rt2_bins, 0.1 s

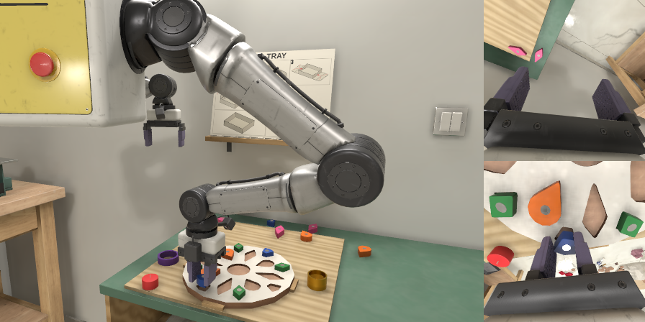R 113 -253 903, 0 0 -100, -35 -94 0, 29. L 442 -76 1166, 0 0 -100, 0 100 0, 94. Base. Camera -552 -378 1290, 98 6 -18, 6 -100 1

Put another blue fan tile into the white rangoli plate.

0 128 128 126 128 128 129 254 128 128 128 128 128 128 0 128 128 128
